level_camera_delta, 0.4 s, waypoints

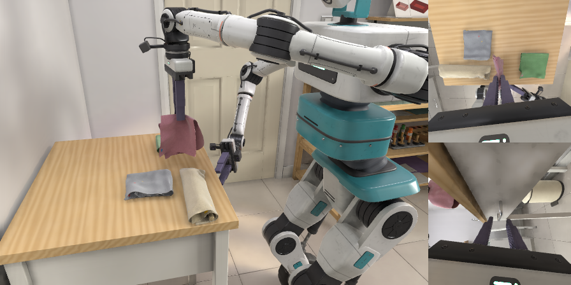R 21 560 948, -28 9 -95, 18 98 4, 38. L -99 303 862, 0 100 0, -35 0 94, 8. Base. Camera 1270, 0 41 91, 100 0 0

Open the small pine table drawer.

R485504469500500501493 L500500500500500500499 B500500500
